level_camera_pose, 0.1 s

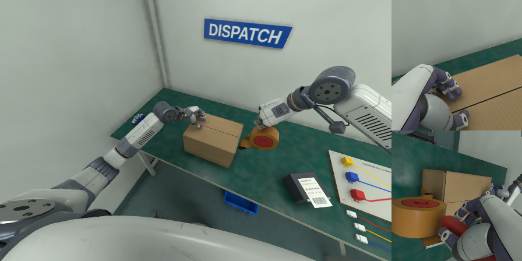R 280 369 362, 24 76 60, -87 44 -21, 7, tips 37 41 118, 23 72 125, 5 54 117, -13 30 94, -17 25 80. L 28 494 466, 50 87 -5, -41 19 -89, 26, tips 17 -29 123, 21 -72 125, 4 -70 125, -13 -97 122, -27 -88 109. Base. Camera 665, 0 77 64, 100 0 0
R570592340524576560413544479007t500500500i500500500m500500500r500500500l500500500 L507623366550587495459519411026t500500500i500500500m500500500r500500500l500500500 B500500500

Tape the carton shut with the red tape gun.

R566592342522577560414544475000t488527485i500482495m500494497r500499499l502499496 L507625366549587495459518411034t497506501i500501500m499498501l500498499
